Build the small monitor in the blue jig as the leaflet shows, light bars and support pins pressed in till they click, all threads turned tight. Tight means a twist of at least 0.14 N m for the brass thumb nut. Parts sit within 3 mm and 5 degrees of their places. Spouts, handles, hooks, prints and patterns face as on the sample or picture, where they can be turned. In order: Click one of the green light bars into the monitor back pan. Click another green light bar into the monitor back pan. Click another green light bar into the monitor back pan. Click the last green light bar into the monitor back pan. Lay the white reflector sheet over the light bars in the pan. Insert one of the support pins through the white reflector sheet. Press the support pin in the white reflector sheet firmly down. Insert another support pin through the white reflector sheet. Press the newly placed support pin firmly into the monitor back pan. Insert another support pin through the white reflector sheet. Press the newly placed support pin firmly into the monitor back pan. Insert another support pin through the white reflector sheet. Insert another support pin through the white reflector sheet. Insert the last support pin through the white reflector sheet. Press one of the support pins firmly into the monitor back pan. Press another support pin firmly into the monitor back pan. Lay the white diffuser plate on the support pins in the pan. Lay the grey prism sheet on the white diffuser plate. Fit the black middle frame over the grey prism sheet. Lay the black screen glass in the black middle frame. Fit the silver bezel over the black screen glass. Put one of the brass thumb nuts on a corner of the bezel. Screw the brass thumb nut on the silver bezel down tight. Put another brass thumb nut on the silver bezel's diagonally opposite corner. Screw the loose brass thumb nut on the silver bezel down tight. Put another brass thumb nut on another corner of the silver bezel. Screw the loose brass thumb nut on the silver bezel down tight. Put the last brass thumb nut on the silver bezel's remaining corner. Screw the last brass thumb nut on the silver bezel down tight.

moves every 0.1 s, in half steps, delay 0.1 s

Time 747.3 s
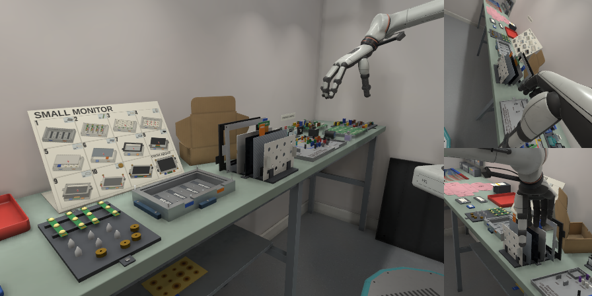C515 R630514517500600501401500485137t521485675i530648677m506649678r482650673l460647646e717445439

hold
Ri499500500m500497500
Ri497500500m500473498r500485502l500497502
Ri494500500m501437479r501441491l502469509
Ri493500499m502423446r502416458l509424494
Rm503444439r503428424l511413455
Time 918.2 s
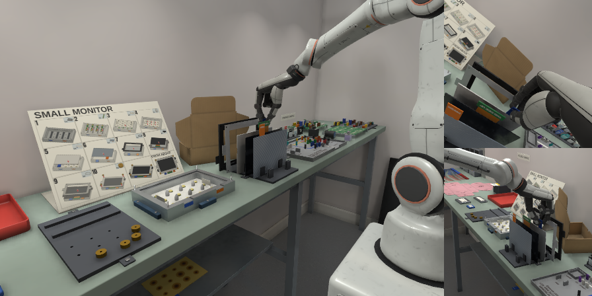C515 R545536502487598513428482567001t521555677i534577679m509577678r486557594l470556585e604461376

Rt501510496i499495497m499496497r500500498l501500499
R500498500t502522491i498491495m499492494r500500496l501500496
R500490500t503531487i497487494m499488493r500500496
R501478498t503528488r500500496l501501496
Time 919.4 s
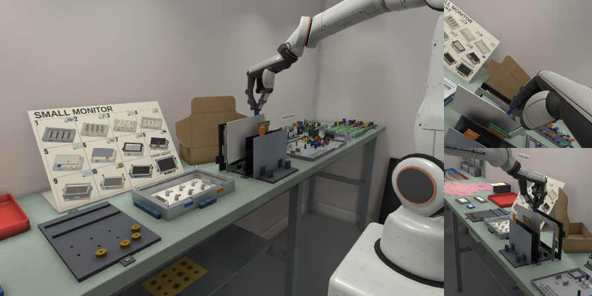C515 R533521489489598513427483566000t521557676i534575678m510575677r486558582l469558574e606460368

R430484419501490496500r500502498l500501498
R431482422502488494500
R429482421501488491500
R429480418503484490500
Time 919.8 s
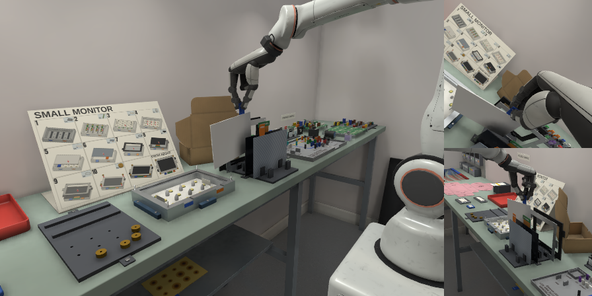C515 R517518472493599515422485561000t521557676i534575678m510575677r486560579l469559572e609460362

R430482416503480485500
R431484418505476484500
R433486416505470479500
R439488418508464476500
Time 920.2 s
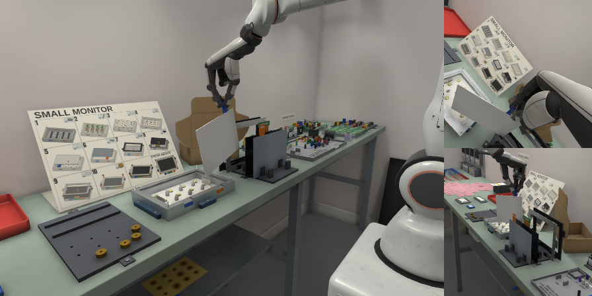C515 R502514454503598519412493547000t521557676i534575678m510575677r486560579l469559572e610460363

R442490420510458473500
R450496426512456469500
R460502436512454469500
R469506445513454472500
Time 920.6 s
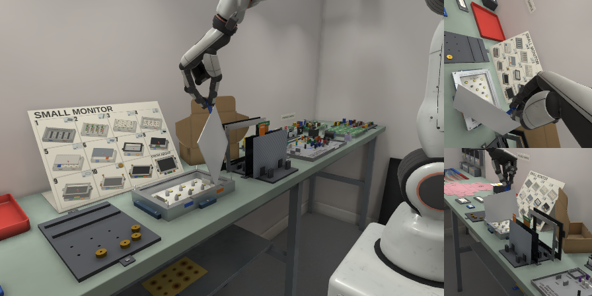C515 R490512438517593532402512519000t522557676i534575678m510575677r486560579l469559572e604460368

R477508451514454473500
R484512454514454473500
R488516459516454472500
R491518461516454475500
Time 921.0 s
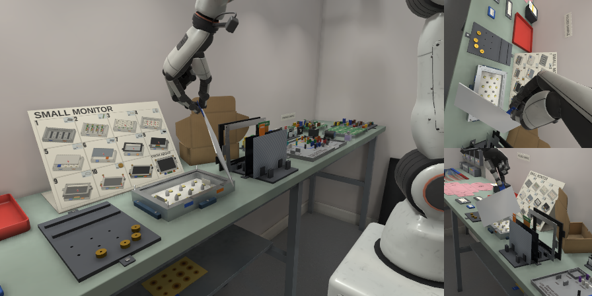C515 R485514428522584550406532487000t522557676i534575678m510575677r486560579l469559572e598461369

R493520462518454476500
R498522466518454476500
R500526466519454477500
R504526468519454477500
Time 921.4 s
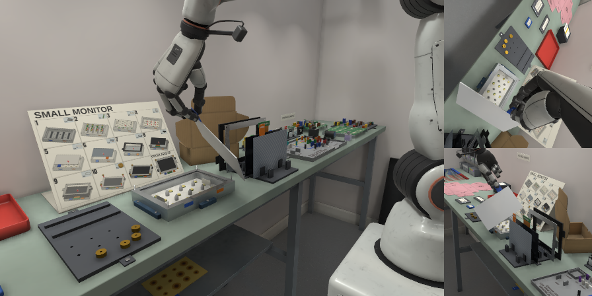C515 R483519421516571569424553463000t522557676i534575678m510575677r486560579l469559572e595461369

R505528469521454478500
R506530472521454478500
R507532473523454479500
R509532474521454481500
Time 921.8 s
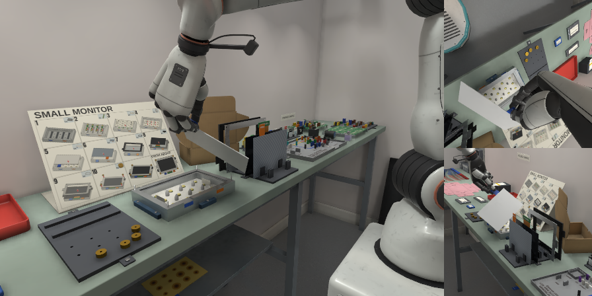C515 R483525415499556583451572451000t522557676i534575678m510575677r486560579l469559572e597461367

R508534476521454481500
R509536477523454482500
R511536478525454483500
R512538477525452483500
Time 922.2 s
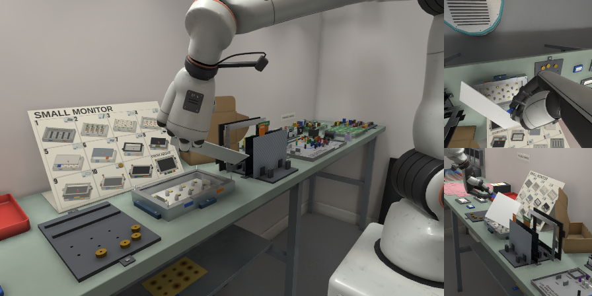C515 R482532410475542587479586453000t522557676i534575678m510574677r486560579l469559572e602460366

R511538478523454485500
R513542479523454485500
R511544481525452486500
R510542483527454487500
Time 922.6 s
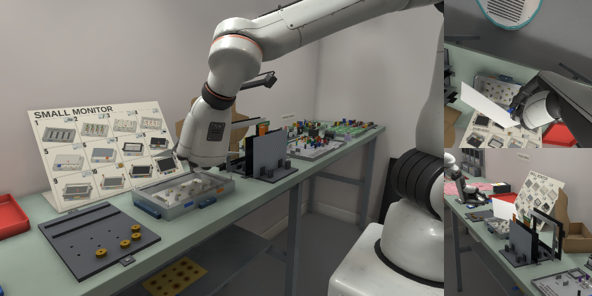C515 R483541404448530580505595468000t522557676i534575678m510574677r486560579l469559572e608460366

R509542484523460489500
R509546487517468490500
R506546492509482494500
R504544498504492498500
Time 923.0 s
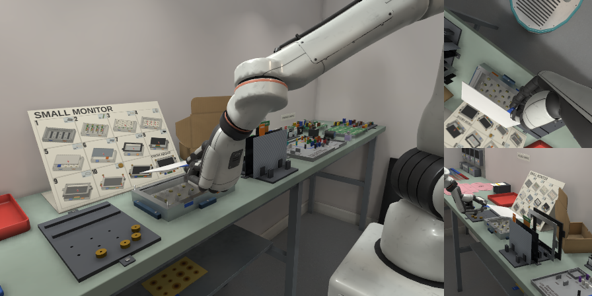C515 R483550400429522567519597487000t522557676i534575678m510574677r486560579l469559572e612460367

R502532501
R503520502
R502510501
R502502501
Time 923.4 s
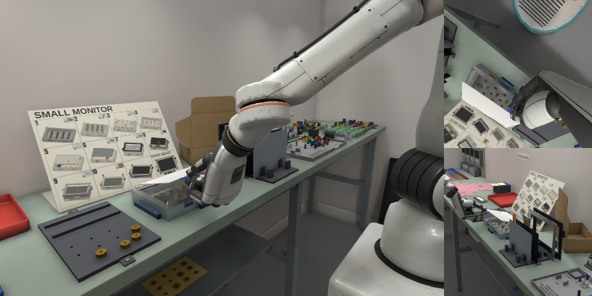C515 R483557400428522566519597488000t522557676i534575678m510574677r486560579l469559572e609460366

hold
hold
hold
hold
R502496504
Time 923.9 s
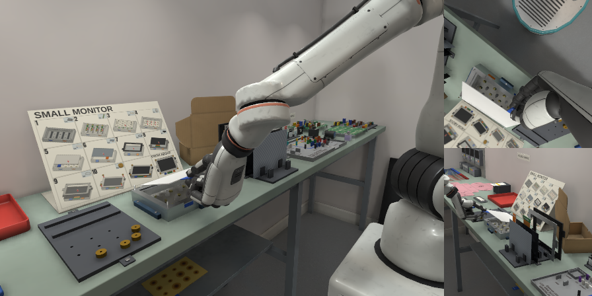C515 R483557400428522566519597488000t522557676i534575678m510574677r486560579l469559572e608460366

hold
hold
hold
R502508501500502503500
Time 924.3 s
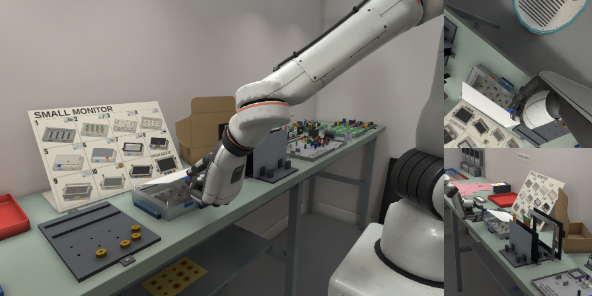C515 R483557400428522566519597488000t522557676i534575678m510574677r486560579l469559572e609460366

R500516503501504506500
R499522502501504508500
R500526503501504508500
R502522504
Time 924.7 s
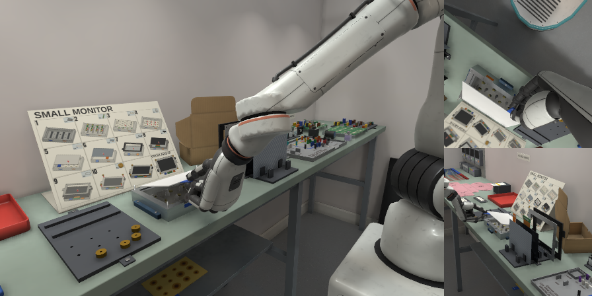C515 R483561401429519568515598488000t522557676i534575678m510574677r486560579l469559572e606460366

R504514505
R505510504501500498500t503528488m498490494r499501500
R502512501504500495500
R500512500498500489500
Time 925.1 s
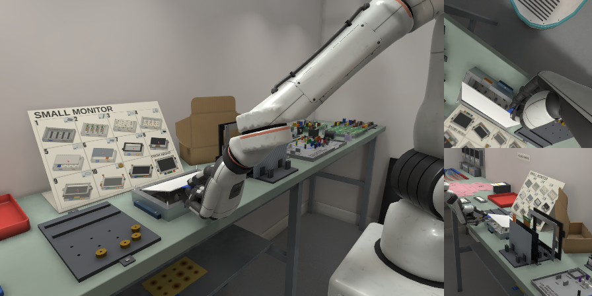C515 R483564401430518569514598488000t522557676i534575678m510574677r486560579l469559572e603460366

R500514500490500483500
R502514501483500480500
R500514503478502476500
R496514505474502474500
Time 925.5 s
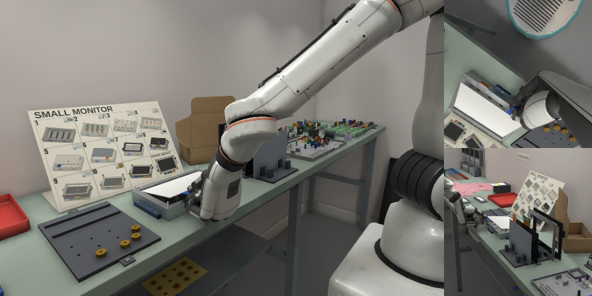C515 R483568401433533567527594481000t522557676i534575678m509575677r485561579l469559572e600460366

R494516505474500474500
R492514507481498481500t503526489i496485493
R494512505488500489500
R499510504495500494500
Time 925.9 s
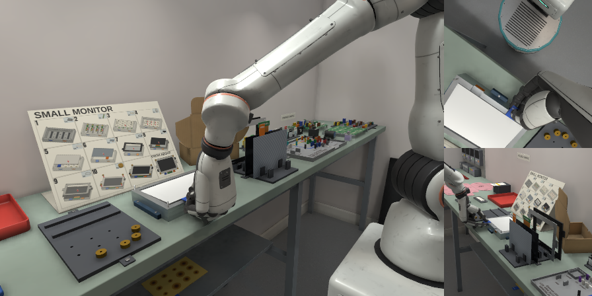C515 R482573401440553560541585467000t522558675i534577679m509577678r485561579l469559572e594461366

R502510501498500496500
R502508501t503524490i496482493m499486493
R503504500
hold
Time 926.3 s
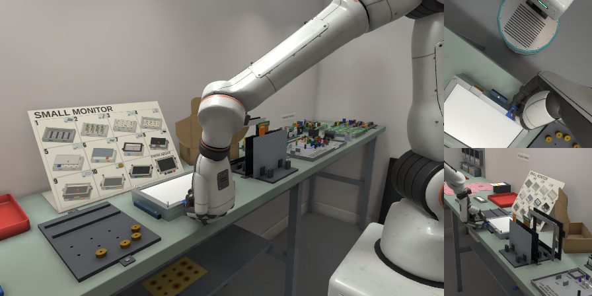C515 R482574401441554560542584466000t522558675i535578679m509577678r485561579l469559572e592461367

hold
Rt501519493i496487495m499490495
Rt500506498i499495498m499496498
Rt500499500i500501500m500501500
Rt500499500m500501500
Rt500499500i500502500m500502500
Rt500499500i500502500m500503500
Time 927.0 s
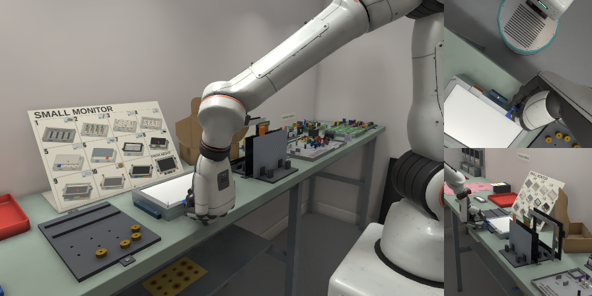C515 R482575401441554559542584466002t522556676i535579679m509578678r485561579l469559572e592461367

Rt500495500i500507500m500508500r500499502l500499502
Rt500491500i499507499m500511500r501496505
Rt500489500m500513500r500497509l501497507
Rt500494501i499502500m500514502r500499506l501498504
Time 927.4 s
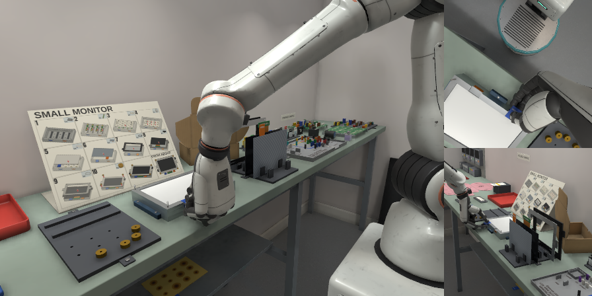C515 R482574402441555559543583465010t522551676i535585678m509579676r486559582l468559573e592461367

Rt500500501m500514503r500500504l501498508
Rm500514504r500500503
R506506499m500515505l501499506
R511506495m500515505r500500503
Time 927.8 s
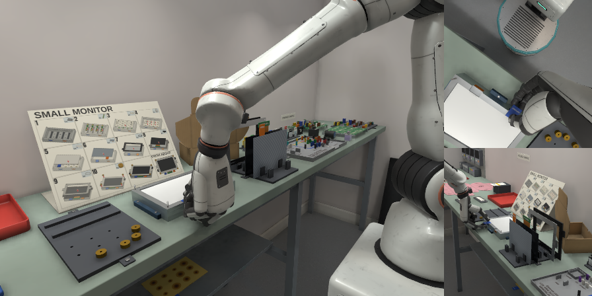C515 R482574402441556559543583465018t522546677i534587678m509582675r486557589l469556582e592461367

R514506491m500516505r500500503
R523504482m500517506r500500503
R531498475m500517506
R540486470m501517506
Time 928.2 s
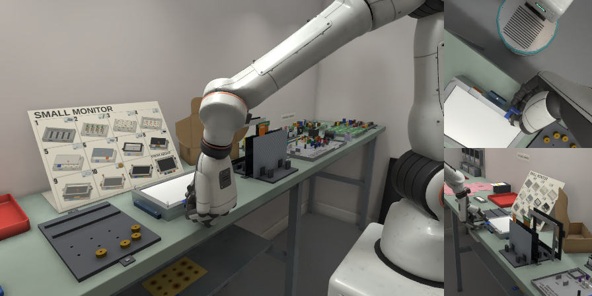C515 R484574400441555559543583465018t522546677i534587678m508583676r486557593l470555585e594461366

R542474466m501515504
R534472470
R521474481m500495499
R511486491m500488497
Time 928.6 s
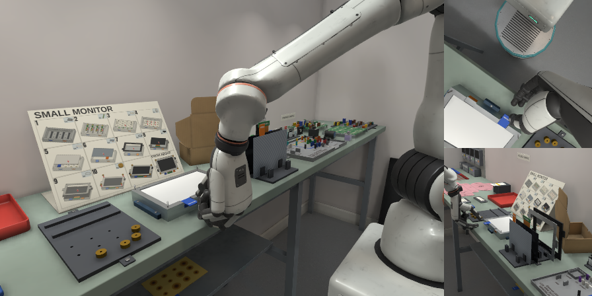C515 R491569393441555559543583465026t522547677i534587678m509600682r486557593l470555585e603460366

Rm500488497
R502498501
Rm500497499
R503498502499502502500
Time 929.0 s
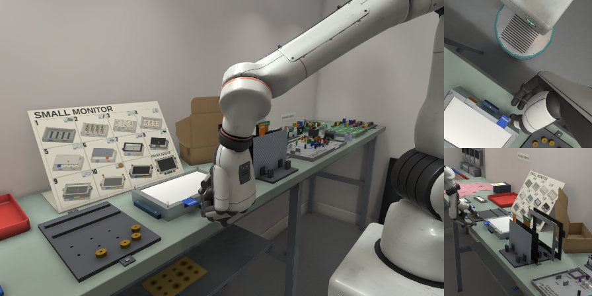C515 R493567391441555559543583465020t522546677i534587678m509588679r486557593l470555585e605460366

R504496508496508502500
R508490516494518505500
R514482528487532511500
R522478538485544514500
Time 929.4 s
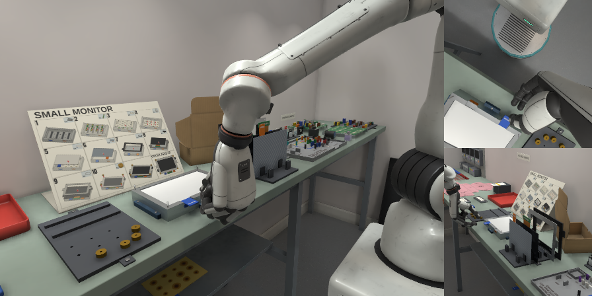C515 R494566393444555562539583460019t522547677i534587678m509587678r486557593l470555585e606460366

R524474542484550515500
R523472544483552517500
R523470544483550517500
R523468544484550515500
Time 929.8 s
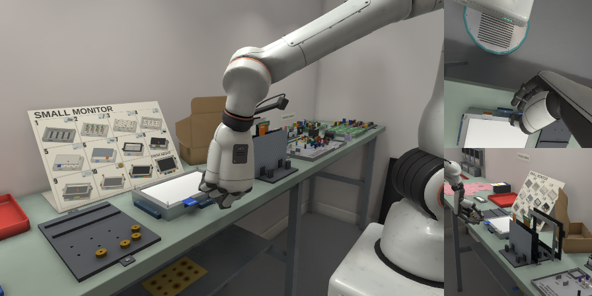C515 R498562401460558571515580443019t522547677i534587678m509587678r486557593l470555585e611460366

R523466547484552515500
R523466547483552517500
R524466545484550518500
R524466545485550517500
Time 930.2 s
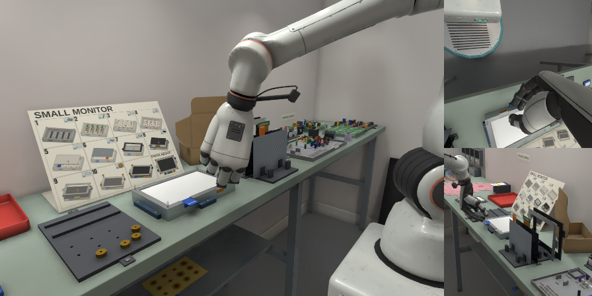C515 R505555412483566574476570432019t522547677i534587678m509587678r486557594l470555585e615460364

R524464545485550517500
R525464548484550518500
R525464548486548519500
R525466548486548519500
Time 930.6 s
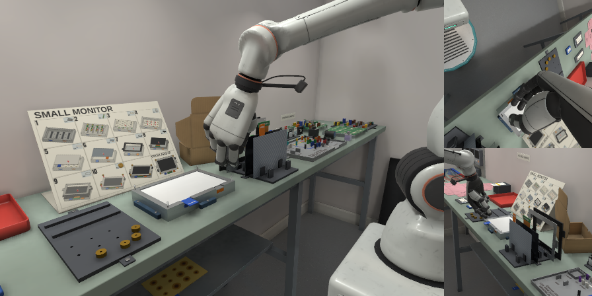C515 R512547422501574567442555440019t522547677i534587678m509587678r486557594l470555585e619461361

R526466549486550519500
R528466550486550519500
R528466550486550519500
R528468550486550522500
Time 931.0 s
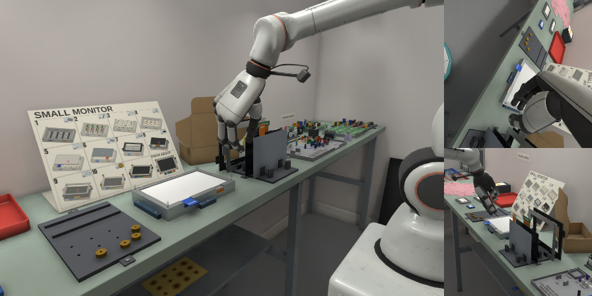C515 R518540432513583555416538462019t522547677i534587678m509587678r486557594l470555585e620462357

R528470550486548522500
R528472550486548522500
R529474551486548522500
R529476551488548523500
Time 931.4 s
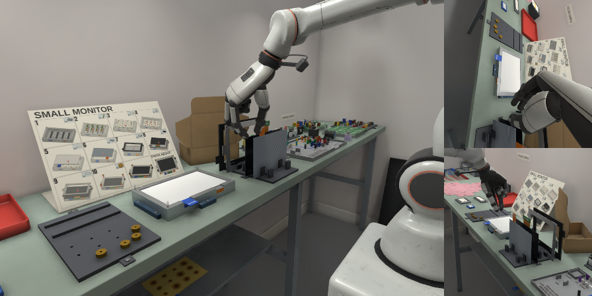C515 R524534442515591538402519493019t522547677i534587678m509587678r486557594l470555585e620462353

R530478554488548523500
R531480552487546525500
R530484554488546526500
R530486554488548526500
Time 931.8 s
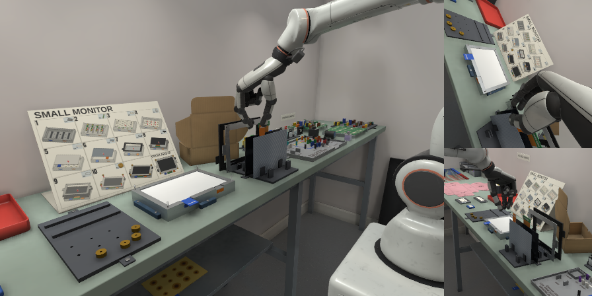C515 R530530453508597522404502528019t522547677i534587678m509587678r486557594l470555585e618462350

R531490555490546527500
R531496552491542526500
R523500539493534520500
R514500525496522512500
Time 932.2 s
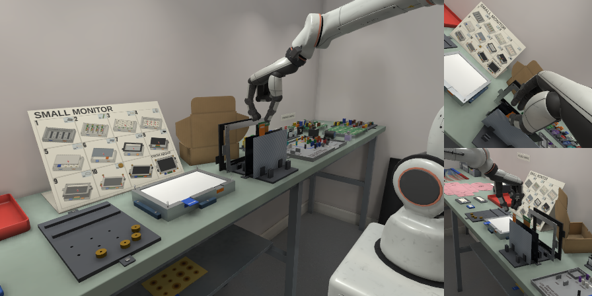C515 R536527464493599512421487559019t522547677i534587678m509587678r486557594l470555585e615462348

R507500510499510504500
R503500502
hold
hold
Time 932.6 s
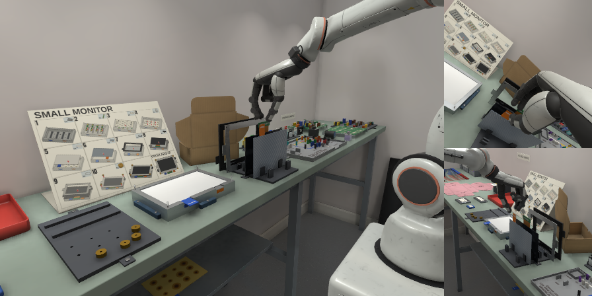C515 R538527467488599511428484568019t522547677i534587678m509587678r486557594l470555585e615462348

hold
hold
R500502497
hold
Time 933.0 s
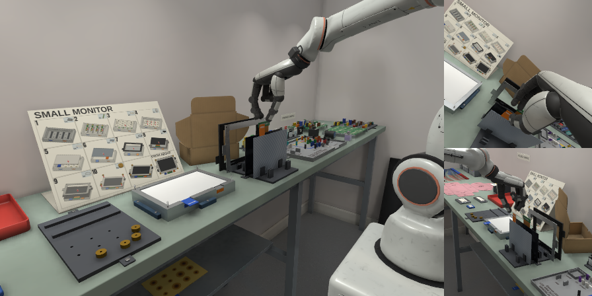C515 R538527467489599511428484568019t522547677i534587678m509587678r486557594l470555585e615462348

R500500500
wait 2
R499520502
R495538504502500501500
R494540505
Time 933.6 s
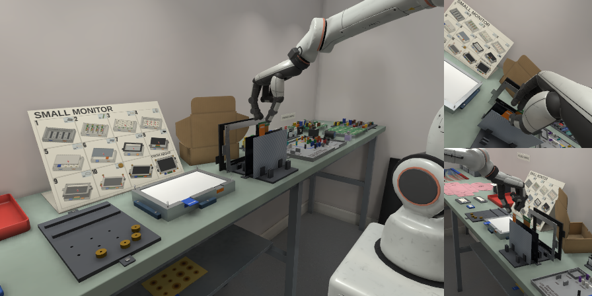C515 R537529467489599511428484568019t522547677i534587678m509587678r486557594l470555585e615462348

R498528503t499503500i500496500m500497500
R499514502t499505500i500494500m500494500
R500504500t500505500i500493500
Rt500505500i500493500m500494500
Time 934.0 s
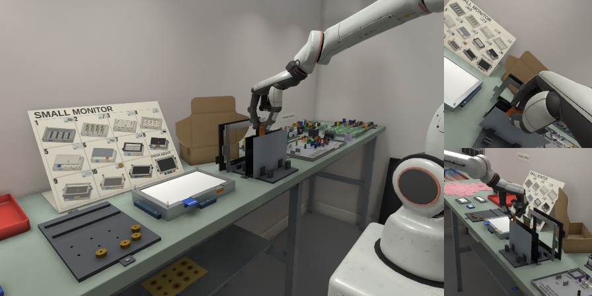C515 R536536468489599512428484567014t521549677i534584679m509584678r486557594l470555585e614462350

R500500500t500505500i500493500m500494500
Rt500505500i500493500m500494500
Rt500505499i500495499m500495499
Rt500501499m500499499
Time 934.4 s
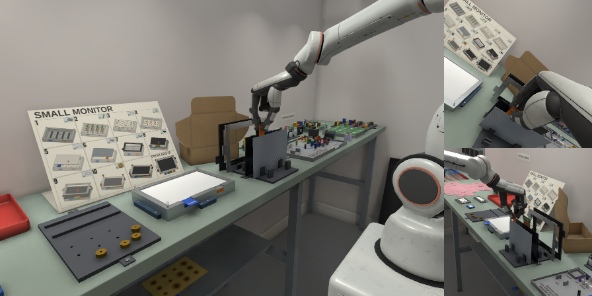C515 R536536468488599512428483567000t521555677i534576679m509576678r486557594l470555585e614462350

Rt501512496i498493497m499495497r500500498l500501498
R501498498t502523491i497489495m499491495r500500496l501500496
R501488498t503530488i496485494m499487494r500500496l501501496
R500476500m499488494r500500496l501501496
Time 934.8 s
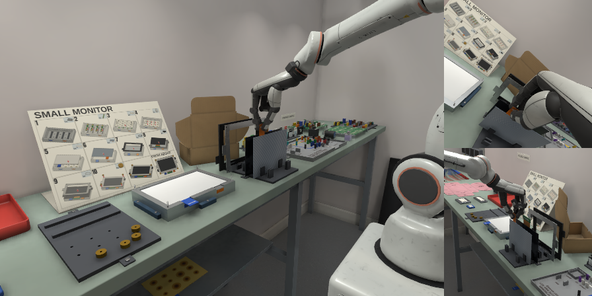C515 R536536468488599512428483567000t521556676i534574678m509574677r486557592l470556583e614462350

R502460501r500500496l501501496
R501446498r500501496
R504434488502494494500r500501496l500501497
R503428475507484488500r500501496l500501497
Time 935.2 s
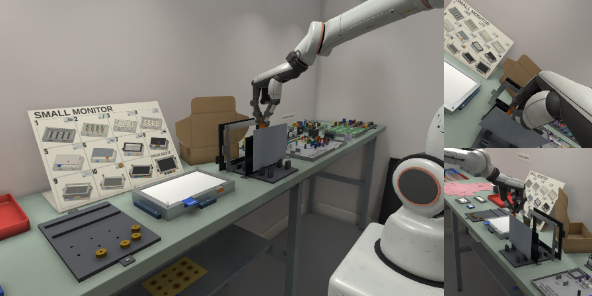C515 R536528468488599512428483568000t521557676i534573678m509574677r486557586l470557578e615462349

R503422458513474479500
R503420445516466475500t504528488r499501496l500501497
R496424440518458471500
R488434442518456469500
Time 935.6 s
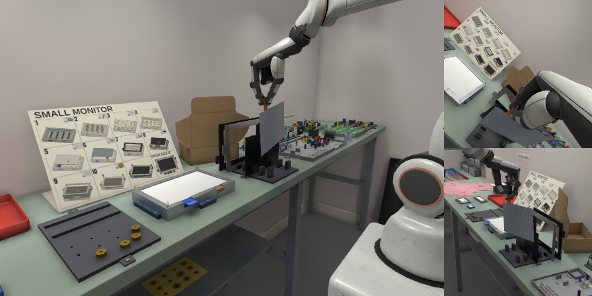C515 R538512460499598520416489552000t521557676i534573678m509574677r486558582l470558575e618463345

R482446447518456469500r500502499l500501499
R478454449518456469500
R474464451520454470500
R471472454518454471500
